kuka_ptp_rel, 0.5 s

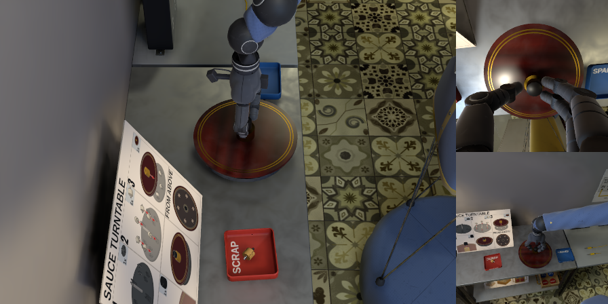R joints 142 0 -131 108 -37 39 -68, 649 128 103, 0 0 -100, -8 -100 0, 34, tips 0 -29 176, 15 28 178, -15 28 178. Torso joints 451. Base. Camera 555 1321 1422, 7 -64 -77, -99 -10 -1

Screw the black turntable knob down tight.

PTP_REL {A1 4.09, A2 -3.43, A3 -5.75, A4 0.66, A5 9.75, A6 1.51, A7 -50.30}
GRIP(29.7)
SET_thumb({thumb_x 0.0, thumb_y 4.1, thumb_z 0.0})
SET_index({index_x 0.0, index_y -5.3, index_z -0.1})
SET_middle({middle_x 0.0, middle_y -3.6, middle_z -0.2})
